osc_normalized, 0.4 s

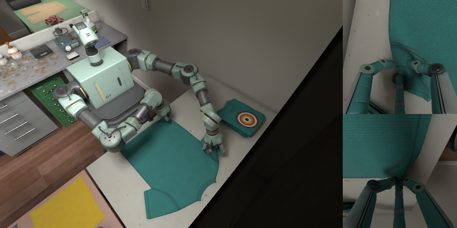R 361 170 35, 0 32 -95, -87 47 16, 0, tips 0 -12 146, 3 3 148, -6 1 149. L 708 197 19, 28 -1 -96, -48 -86 -14, 34, tips 0 27 145, 20 -11 145, -21 -13 145. Base. Camera 896 -237 901, -48 39 -78, 69 72 -6

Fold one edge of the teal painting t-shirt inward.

[0.000, 0.000, 0.000, 0.000, 0.000, 0.000, 0.29, 0.000, 0.000, 0.000, 0.000, 0.000, 0.000, 0.000, 0.000, 0.000, -0.006, -0.006, -0.015, 0.000, 0.000, 0.000, 1.00, 0.000, -0.130, -0.056, -0.134, 0.075, -0.084, 0.138, 0.076, -0.090, 0.000, 0.000, 0.000]
